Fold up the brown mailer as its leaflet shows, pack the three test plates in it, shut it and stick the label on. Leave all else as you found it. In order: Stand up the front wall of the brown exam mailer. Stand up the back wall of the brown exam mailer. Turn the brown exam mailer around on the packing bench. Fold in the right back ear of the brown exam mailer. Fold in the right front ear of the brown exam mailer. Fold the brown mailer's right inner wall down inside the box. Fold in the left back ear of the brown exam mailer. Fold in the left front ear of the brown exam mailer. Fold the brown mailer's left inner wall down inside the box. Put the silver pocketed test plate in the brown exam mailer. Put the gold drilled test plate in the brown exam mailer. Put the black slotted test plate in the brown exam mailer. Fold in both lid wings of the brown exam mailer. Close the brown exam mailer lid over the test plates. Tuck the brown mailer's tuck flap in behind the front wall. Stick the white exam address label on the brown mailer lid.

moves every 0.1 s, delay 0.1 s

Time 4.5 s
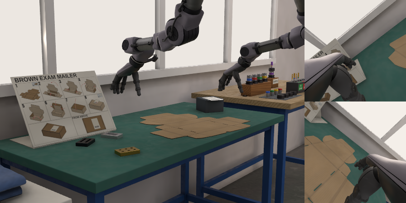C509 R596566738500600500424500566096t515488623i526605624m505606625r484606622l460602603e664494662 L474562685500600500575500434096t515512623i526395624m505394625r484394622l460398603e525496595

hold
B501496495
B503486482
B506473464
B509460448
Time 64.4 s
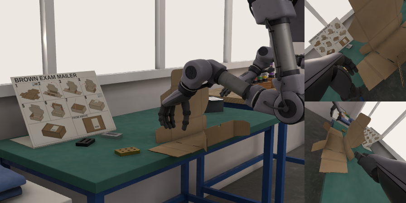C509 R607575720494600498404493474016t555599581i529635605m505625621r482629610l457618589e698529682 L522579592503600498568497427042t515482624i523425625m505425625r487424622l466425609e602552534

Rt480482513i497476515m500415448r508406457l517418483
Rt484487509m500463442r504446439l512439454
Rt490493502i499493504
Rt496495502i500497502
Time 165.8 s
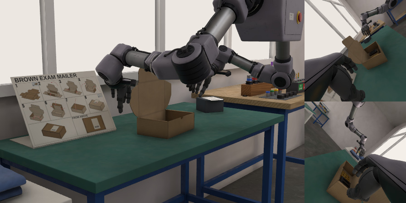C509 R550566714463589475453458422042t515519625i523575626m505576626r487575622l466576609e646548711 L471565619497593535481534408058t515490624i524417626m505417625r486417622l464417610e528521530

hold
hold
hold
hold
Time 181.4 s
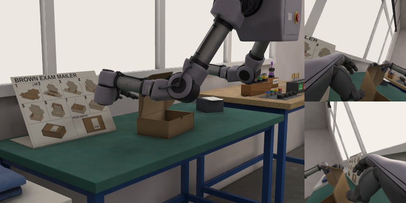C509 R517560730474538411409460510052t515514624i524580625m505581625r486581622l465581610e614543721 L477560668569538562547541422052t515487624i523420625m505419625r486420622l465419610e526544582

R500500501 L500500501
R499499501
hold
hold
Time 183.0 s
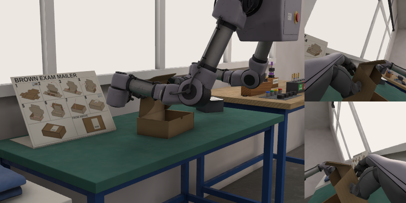C509 R520564716474538411410456508021t516535621i523570624m505572623r487573622l466573610e620549711 L491564672569538561545543422021t516465621i523430625m505429624r487428622l467427610e537549581

R516516489504500504500t498491503i500500501l501496500 L516517491503500505500t498510503i500501501m500500501r500505500l501505500
R514517489504500505500t498491503i500501501m500500501 L516517491503500507500t499508502i500500501
R514518490505499507500t499494501i500501500 L515519492504501508500t499505501i500499500m500499501
R513519491506499508500i500501500 L514519492505502508500
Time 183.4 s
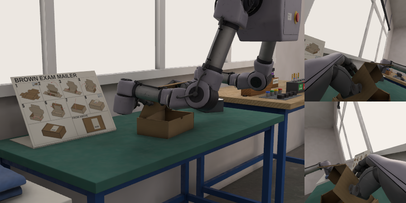C509 R526570712471541414414450506030t514526624i523571626m505572625r487568622l467569610e625550708 L497570668565542563541550424031t514474624i523429626m505429625r487433622l468433610e543551577

R511518493506498508500t501498500m500501500 L511517493505502508500t500502500
R508510498i500501500 L505510493503501505500t501501500
R504502504 L499503495
R502498504500500500500r500498499 L497499497t501502500i500497500m500498500r500499499l499496500
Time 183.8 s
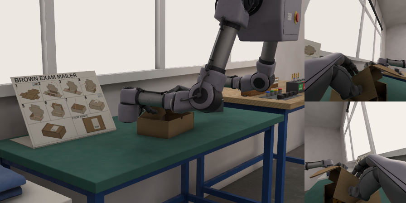C509 R529575711469544416418442500034t514523624i523572625m505573625r487570623l467569610e627551708 L500575665563544564535558427033t514477624i523429625m505428625r487430623l468433610e543551576

R501499502t501498500i500501500r500504499l499506500 Lr500495499l498492500
hold
hold
Rt500498500i500501500m500501500 Lt500502500
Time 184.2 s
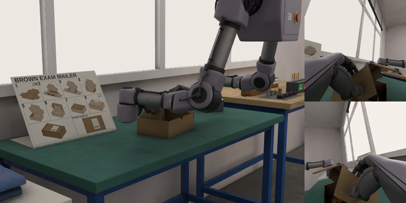C509 R530575712469544416418442500037t515522624i523573625m505574625r487574622l466574610e627550709 L500575665563544564535558426038t515479624i523426625m505426626r487426622l466425610e543551576

hold
R500501499
R501501499 L501501499
hold
Rm500499500
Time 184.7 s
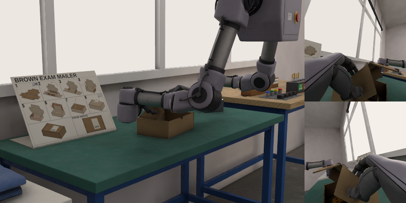C509 R530575711468544416418442501040t515520624i523575625m505575625r487574622l466575610e627550708 L500575665563544564535558426040t514480624i523426625m505426626r487426622l466425610e543551575

Ri500499500
hold
R502496497499498495500t500499500i500499500r500501500l500501500 L503497499496502497500i500499500m500500499r500499500
R504490494497495486500i500500501 L507490498489505492500
R507484492495493480500t500498500i500501500m500501500r500502500l500502500 L510484497483507488500t501502500i500498500m500499499r500499500l500499500
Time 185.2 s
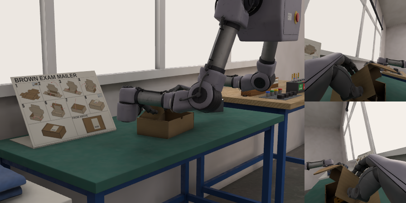C509 R531573710475545414414449499040t515519624i523575626m505575625r487575622l466575610e628551708 L501573664567544559535551422041t514481624i523425625m505425625r487425622l466425610e543551575

R508483492495492477500r500501500 L511482496481508486500i500499500m500499500r500499500
R509482491495493477500t500497500i500503499m500502500r500502500l499502500 L511482496482506486500t500503500i500498500m500497500r500498500l499497500
R509481490495496478500i500502500 L512481495482503486500m500498500
R510481488495502480500t500497500i500503500m500503500r500501500l499503500 L515481495483499487500t500504500i500496500m500497500r500497500l499496500
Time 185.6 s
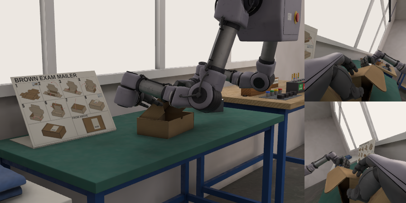C509 R535565706499542409402483494046t515517624i523577625m505577625r486579622l465578610e627551708 L507565662581542540536517408046t515484624i523423625m505422625r486421622l465422610e544551576

R510482486496508483500t500497500i500503500m500503500r500501500l499503500 L517482496486493489500i500497500
R508487484498514489500t500497500m500503500r500502500 L517487500491486494500t500503500i500497500m500497500r500497500l500498499
R503494483500520497500t500497500i500502500m500502500r500502500l500501500 L516494504498480499500r500498500l500499500
R500500483502522504500t500497500i500502500m500502500r500502500l500501500 L515499507503478503500t500503500i500497500m500497500r500498500l500499500
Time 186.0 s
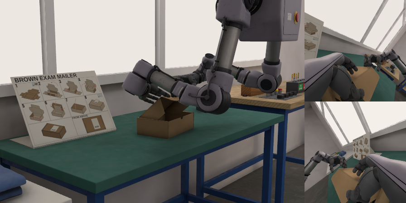C509 R537560701487542410401495512051t515514624i523580625m505580625r486581622l464583609e637553699 L512560662576541550553505415052t515487624i524420625m505419625r486418622l465418609e555553571

R498503483503521508500t500497500i500503500m500503500r500503500l500502500 L514503508506479507500t500503500r500498500l500499500
R497507486505516512500r500502500 L512507508508483510500t500503500i500497500m500497500l500499500
R496512490508509515500t500496500i500505500m500504500r500504500 L508511507510491514500t500504500i500496500m500496500r500497500
R495515494510503517500t500498500i500502500m500502500r500502500l500501500 L504515507511498516500t500502500i500498500m500498500r500498500l500499500
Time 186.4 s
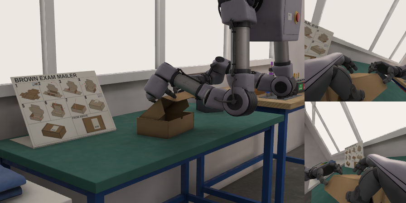C509 R535562696460544419408478533058t515510624i524584625m505584625r486584622l464585609e645554683 L516562666556544570569522431060t515490624i524416625m505416625r486416622l464415609e574554572

R494516498510498516500t500498500i500501500 L499516507511502516500r500499500l500499500
R492515501510496514500t500504500i500498500m500499500r500497500l500499500 L496516507509504514500t500498500i500501500r500503500l500501500
R492513503508495511500t500510500i500495500m500498500 L494513506507505512500t500491500i500504500m500501500
R493511503507495508500t500521498i499490500m500495499r500495500 L494510505505505510500t500480498i499510500m500505500r500505500l500502500
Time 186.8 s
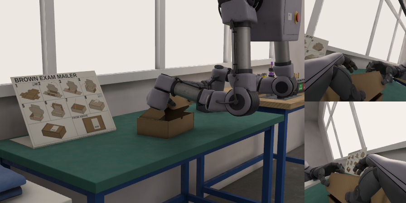C509 R532569696455546423414455524056t516512624i524583625m505584625r486583622l464585609e643554685 L515569669550546574558545432059t516489624i524416625m505415625r486417622l464416609e571554572

R493509504506495507500t501533493i499483498m500490498l500498500 L494509505504505508500t501467493i499517498m500509499l500503500
R494506503504497505500t501529493i499486498r500496500 L495506504503504505500t502468492i499517498m500509499r500505499
Rt500516496i499488498m500490499l500498500 L496503502501502503500t500485497i500507499m500504500l500502500
Rt499501500i499493499m500493500r500498500 L499501500t499498501i499508499m500507500l500502500
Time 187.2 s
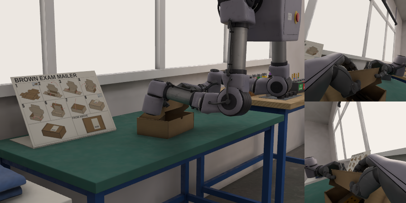C509 R530571697455547424417448518020t516538620i523571624m505575624r486579622l464583609e640554688 L513571670550547573551553432021t517462620i523429624m505424624r486422621l465419609e566554573

Rt499494503i500495500r500498500l500499500 Lt499505502i500506499r500501500
Rt500494502i500497500m500496500 Lt499507502i500503500m500504500
Rt500495501i500499500m500497500l500499500 Lt499506502i500501501m500502501l500501500
Rt500497501r500499500 Li500499501m500500501
